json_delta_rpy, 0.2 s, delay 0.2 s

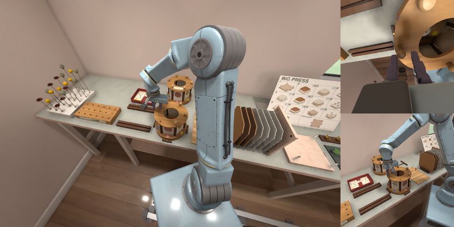R 494 98 975, 1 0 -100, -50 -87 0, 28. Base. Head -18 49. Camera 14 161 1457, 63 -20 -75, -31 -95 0

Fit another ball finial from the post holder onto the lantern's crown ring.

{"arm": {"position": {"x": -0.8, "y": -1.0, "z": 1.4}}}
